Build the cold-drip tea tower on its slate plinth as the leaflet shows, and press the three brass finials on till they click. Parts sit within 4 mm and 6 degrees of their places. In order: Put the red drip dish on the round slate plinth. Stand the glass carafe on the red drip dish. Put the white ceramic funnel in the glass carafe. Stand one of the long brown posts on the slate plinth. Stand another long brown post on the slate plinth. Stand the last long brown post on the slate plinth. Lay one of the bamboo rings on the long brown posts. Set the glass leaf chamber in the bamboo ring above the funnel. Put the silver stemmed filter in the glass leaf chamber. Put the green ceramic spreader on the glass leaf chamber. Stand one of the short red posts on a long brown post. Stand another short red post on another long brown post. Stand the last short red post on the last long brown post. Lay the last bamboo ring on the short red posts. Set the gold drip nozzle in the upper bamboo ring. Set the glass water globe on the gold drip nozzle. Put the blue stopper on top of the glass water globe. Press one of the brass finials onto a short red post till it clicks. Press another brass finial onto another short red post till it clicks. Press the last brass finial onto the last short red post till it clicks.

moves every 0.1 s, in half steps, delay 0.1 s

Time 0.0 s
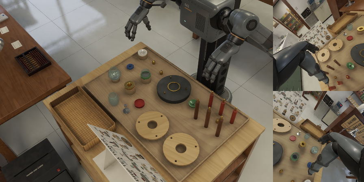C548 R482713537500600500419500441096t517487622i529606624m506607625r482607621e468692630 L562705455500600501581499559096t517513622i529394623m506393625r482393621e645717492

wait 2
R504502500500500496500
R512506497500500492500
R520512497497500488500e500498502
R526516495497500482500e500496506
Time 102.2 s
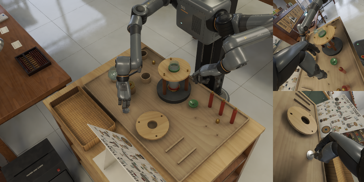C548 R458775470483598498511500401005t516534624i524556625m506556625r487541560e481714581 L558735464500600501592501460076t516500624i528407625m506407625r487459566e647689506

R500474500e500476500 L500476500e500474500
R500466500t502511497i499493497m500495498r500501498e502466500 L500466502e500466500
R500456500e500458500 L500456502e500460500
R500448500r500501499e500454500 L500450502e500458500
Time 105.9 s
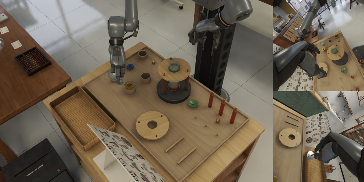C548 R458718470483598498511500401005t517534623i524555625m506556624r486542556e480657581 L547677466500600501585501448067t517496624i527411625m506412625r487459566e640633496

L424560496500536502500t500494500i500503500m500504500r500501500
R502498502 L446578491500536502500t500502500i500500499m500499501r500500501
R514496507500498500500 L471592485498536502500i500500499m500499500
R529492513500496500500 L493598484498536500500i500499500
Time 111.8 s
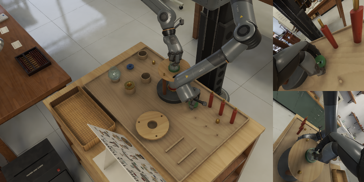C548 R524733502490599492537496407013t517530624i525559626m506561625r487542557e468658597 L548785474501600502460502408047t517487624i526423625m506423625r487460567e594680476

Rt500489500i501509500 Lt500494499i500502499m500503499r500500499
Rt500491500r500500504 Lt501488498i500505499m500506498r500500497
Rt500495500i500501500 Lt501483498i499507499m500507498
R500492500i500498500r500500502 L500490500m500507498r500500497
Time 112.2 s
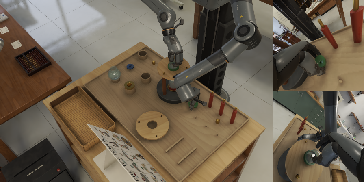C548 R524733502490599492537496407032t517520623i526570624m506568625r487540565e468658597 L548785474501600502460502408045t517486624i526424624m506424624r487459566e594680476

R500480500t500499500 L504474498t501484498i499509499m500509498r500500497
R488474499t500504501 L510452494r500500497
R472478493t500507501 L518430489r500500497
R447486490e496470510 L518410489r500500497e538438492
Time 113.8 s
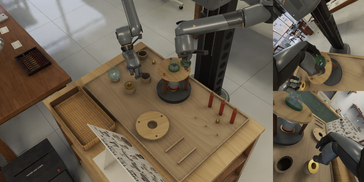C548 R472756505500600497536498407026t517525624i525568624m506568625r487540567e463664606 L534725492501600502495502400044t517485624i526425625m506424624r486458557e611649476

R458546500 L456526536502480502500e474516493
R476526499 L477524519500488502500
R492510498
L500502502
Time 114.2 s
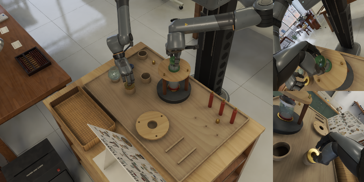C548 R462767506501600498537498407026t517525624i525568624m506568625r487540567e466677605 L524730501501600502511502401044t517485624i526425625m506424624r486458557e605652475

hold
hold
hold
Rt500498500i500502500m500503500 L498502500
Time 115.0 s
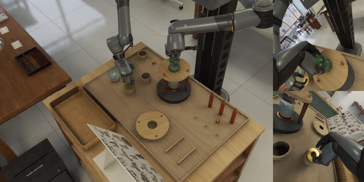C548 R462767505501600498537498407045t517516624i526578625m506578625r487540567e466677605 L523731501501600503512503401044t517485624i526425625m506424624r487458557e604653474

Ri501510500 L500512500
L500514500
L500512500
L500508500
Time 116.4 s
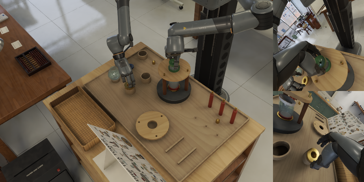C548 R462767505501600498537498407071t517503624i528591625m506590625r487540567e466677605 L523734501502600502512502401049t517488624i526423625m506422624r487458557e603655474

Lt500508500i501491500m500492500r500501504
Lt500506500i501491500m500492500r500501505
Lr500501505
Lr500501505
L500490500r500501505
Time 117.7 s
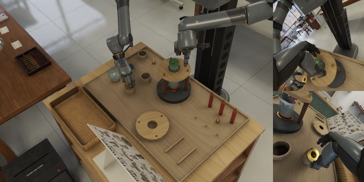C548 R462767506501600498537498407071t517503624i528591625m506590625r487540567e466677605 L537724495501600502512502401064t517494624i527413625m506413624r487460566e617647478

L573544441
R498500500 L567554443498500500500
L568562445
L566564449
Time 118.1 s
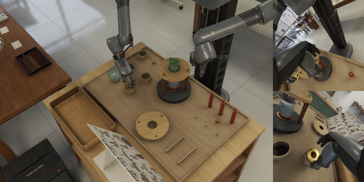C548 R462767505501600498537498407071t517503624i528591625m506590625r487540567e466677605 L553733482500600501512501401064t517494624i527413625m506413624r487460566e625645482

L562564451
L550556462
L535544474
L521528485
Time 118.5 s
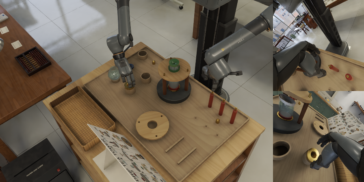C548 R462767505501600498537498407071t517503624i528591625m506590625r487540567e466677605 L567746472500600501512501401064t517494624i527413625m506413624r487460566e627647482

hold
hold
L498500502498500500500
L500500500
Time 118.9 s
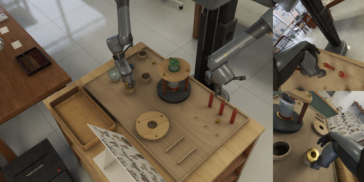C548 R462767505501600498537498407071t517503624i528591625m506590625r487540567e466677605 L569750470501600500512500401064t517494624i527413625m506413624r487460566e626649482

hold
hold
L498518500t500494500i499506500m500506500
L498538498500502500500t500489500i499511500m500511500e481516489
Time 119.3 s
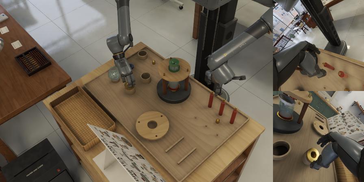C548 R462767505501600498537498407071t517503624i528591625m506590625r487540567e466677605 L569750470500600500512500401063t517493624i527413625m506413624r487460566e626649482

L498544498t500488500i499512500m500512500
L498538498t500497500i500501500m500501500
L500538502t500493499i500503499m500503499r500500498
L500536502t500499500i500502500m500502500r500500501
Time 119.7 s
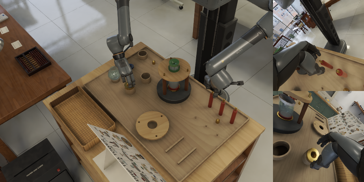C548 R462767505501600498537498407071t517503624i528591625m506590625r487540567e466677605 L569759470501600500511500401042t517483624i526424625m506424624r487460566e623653480

L502534502i500503500m500503500r500500501
L500528500t501493499i500505500m500505499r500500499
L500516500t500498500i500501500m500501500r500499500
L500506500t500492499i500503500m500503500r500500499
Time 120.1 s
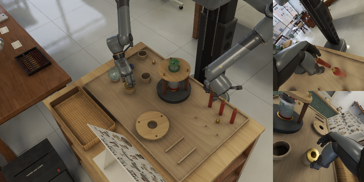C548 R462767505501600498537498407071t517503624i528591625m506590625r487540567e466677605 L569766470501600500511500401038t517481623i526426625m506426624r487460566e621657478

Lt499503501i500498500m500498501r500500501
hold
Li500498500
hold
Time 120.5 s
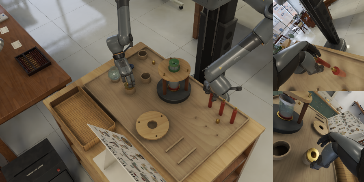C548 R462767506501600498537498407071t517503624i528591625m506590625r487540567e466677605 L569767470501600500511500401036t516479624i526426624m506426625r487460566e620657478

Lt500496500i500502500m500503500
Lt501493500i500504500m500505500
Li500504500m500505500
Lt500494500i500504500m500505500
Lt500495500i500504500m500505500
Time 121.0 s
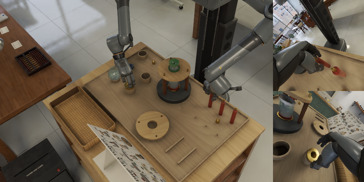C548 R462767505501600498537498407071t517503624i528591625m506590625r487540567e466677605 L569767470501600500511500401026t517473624i526430624m506431625r487460566e620657478

Lt500496500i500504500m500505500
Lt500495500i500504500m500505500
Lt500495500i500504500m500505500
Lt500495500i500504500m500505500
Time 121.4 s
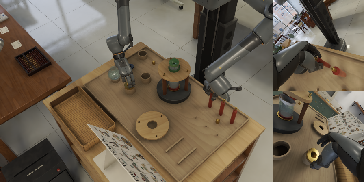C548 R462767505501600498537498407071t517503624i528591625m506590625r487540567e466677605 L569767470501600500511500401015t517468624i525435625m506437625r487460566e620657478

Lt500500499i500504500m500505500
Lt500494498i500502500m500502499
Lt501483494i500506498m500506497r500500498
Lt503474490i499509496m500509495r500500497
Lt503474490i499511496m500511495
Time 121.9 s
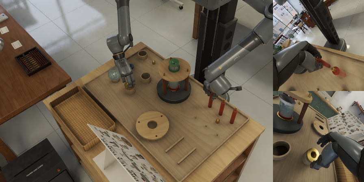C548 R462767505501600498537498407071t517503624i528591625m506590625r487540567e466677605 L569767470501600500511500401012t517467623i525436625m506439625r487460566e620657478

L500496500i499512496m500512494r500500497
L500482500i499513496r500500497
L500464500
L500450502r500500497
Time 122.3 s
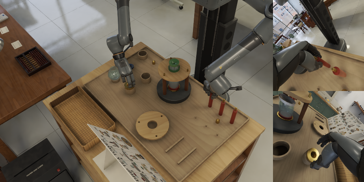C548 R462767505501600498537498407071t517503624i528591625m506590625r487540567e466677605 L569764470500600500511500401010t517464623i525436624m506439624r487460562e622655479

L494442506
L481432517
L469422531r500499498
L468422548
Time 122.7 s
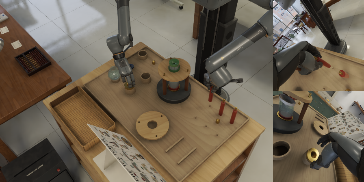C548 R462767505501600498537498407071t517503624i528591625m506590625r487540567e466677605 L567753472500600499511499401010t517464623i525436624m506439624r487460559e625650481

L471424557
L477426563r500499498
L483428565
L481428567
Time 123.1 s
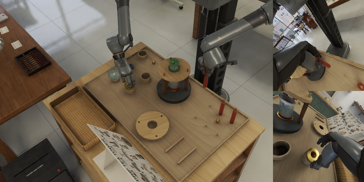C548 R462767506501600498537498407071t517503624i528591625m506590625r487540567e466677605 L561736483500600499511499401010t517464623i525436624m506439624r487458558e629643485

L473432567
L459440566
L445448563
L431462559
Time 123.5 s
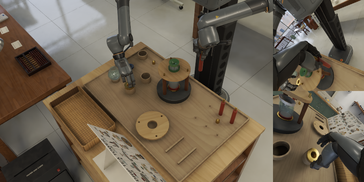C548 R462767506501600498537498407071t517503624i528591625m506590625r487540567e466677605 L554721498500600499511499401010t517464623i525436624m506439624r486458556e632638488

L423474556500498500500
L416484552e432522463
L414492546
L416500542
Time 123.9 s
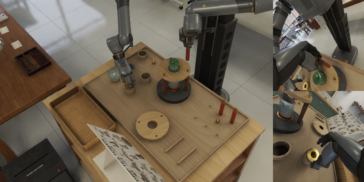C548 R462767505501600498537498407071t517503624i528591625m506590625r487540567e466677605 L538715510501600499512499401010t517464623i525436624m506439624r486458556e621643481

L426506535
L445510523
L467510514
L486506507
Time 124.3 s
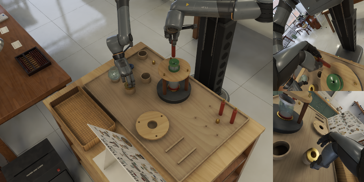C548 R462767506501600498537498407071t517503624i528591625m506590625r487540567e466677605 L522716517501600499512499401010t517464623i525436624m506439624r486458556e605648475

hold
hold
hold
hold
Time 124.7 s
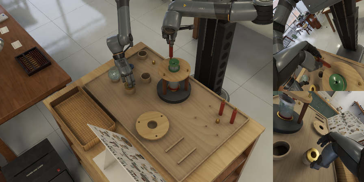C548 R462767505501600498537498407071t517503624i528591625m506590625r487540567e466677605 L520717518501600500512499401010t517464623i525436624m506439624r486458556e603649475

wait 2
L500502498502500500500
L500506498504500500500t504477491i499514495r500499500
L500508498506500500500
L500508496506500502500
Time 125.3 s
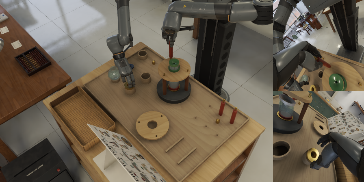C548 R462767505501600498537498407071t517503624i528591625m506590625r487540567e466677605 L520718518501600501512501401010t517464623i525436624m506440624r486457556e603650475

hold
hold
hold
hold
hold
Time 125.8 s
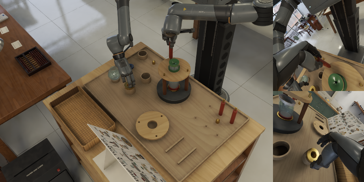C548 R462767505501600498537498407071t517503624i528591625m506590625r487540567e466677605 L520719517500600504512504401010t517464623i525436624m506440624r486457556e603651475

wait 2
L500504500
L502510500
L502512500
L500512500
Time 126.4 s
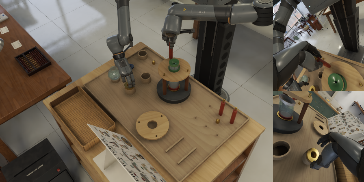C548 R462767506501600498537498407071t517503624i528591625m506590625r487540567e466677605 L520720517500600504512504401010t517464623i525436624m506440624r486457556e603651475

L500514500
L500514502
L500508502
L500502500
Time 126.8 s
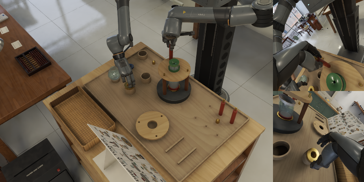C548 R462767505501600498537498407071t517503624i528591625m506590625r487540567e466677605 L520723517500600504512504401010t517464623i525436624m506440624r486457556e603652474

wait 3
Lt501488496i499507498m500506497
Lt500499500i500501500m500501500
Lt500501500i500499500m500499500
Lt500501500i500498500m500498500
L500502500t500501500i500498500m500498500
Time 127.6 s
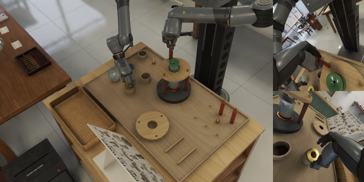C548 R462767506501600498537498407071t517503624i528591625m506590625r487540567e466677605 L520723517500600504512504401014t517467624i525434624m506438624r486457556e603652474

Lt500502500i500497500m500497500
Lt500511500i501491500m500490500r500502504
Lt500512500i501491500r500503506
Lt500509500i501495500r500503507
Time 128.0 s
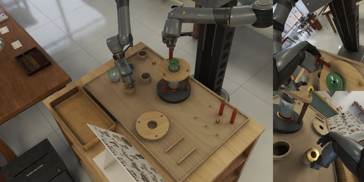C548 R462767505501600498537498407071t517503624i528591625m506590625r487540567e466677605 L520723517500600504512504401025t517472624i526428625m506432624r487458558e603652474

Li500501500r500501506
Lr500500504
Lr500500503
L500486500
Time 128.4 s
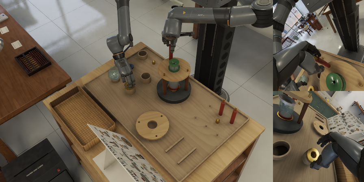C548 R462767505501600498537498407071t517503624i528591625m506590625r487540567e466677605 L520723517500600504512504401035t517478624i526427625m506428624r487460565e603652474

L500462500r500500501
L500444500
L502442502e504476504
L506448496e510474506
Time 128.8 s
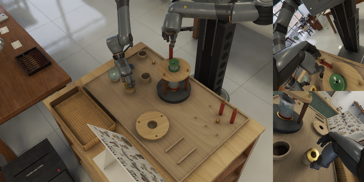C548 R462767506501600498537498407071t517503624i528591625m506590625r487540567e466677605 L520713517500600504512504401035t517479624i526427625m506428624r487460567e604648475

L515456487500500498500
L535464472
L556470451
L571488437
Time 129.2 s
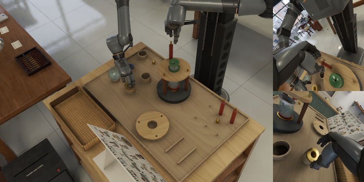C548 R462767506501600498537498407071t517503624i528591625m506590625r487540567e466677605 L527704511500600503512503401035t517479624i526427625m506427624r487460567e613643478

L575512430500496500500
L571534431498492498500
L565548433498490498500
L561556435498490498500
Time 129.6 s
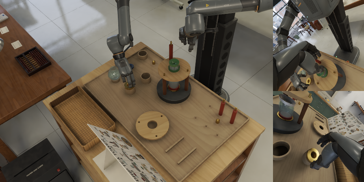C548 R463767505501600498537498407071t517503624i528591625m506590625r487540567e466677605 L541709498500600503516503401035t517479624i526427625m506427624r487460567e624641483

L561562435498490498500
L561564435498492500500
L559562437498490500500
L559562437498490498500
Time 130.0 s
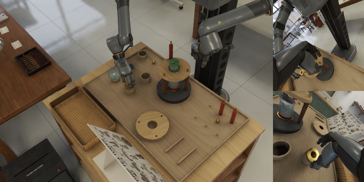C548 R462767505501600498537498407071t517503624i528591625m506590625r487540567e466677605 L555722484500600502523502403035t517479624i526427625m506427624r487460567e631639487

L559562437498490498500
L559562437498490500500
L559564437498490500500
L557562439498492500500
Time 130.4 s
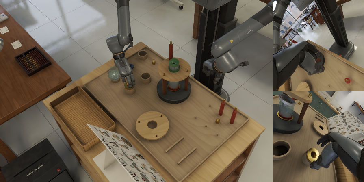C548 R462767506501600498537498407071t517503624i528591625m506590625r487540567e466677605 L568736470500600501531501405035t517479624i526427625m506427624r487460567e632641487

L555558441498492498500
L548550450498492498500
L532538466498494500500
L519524481
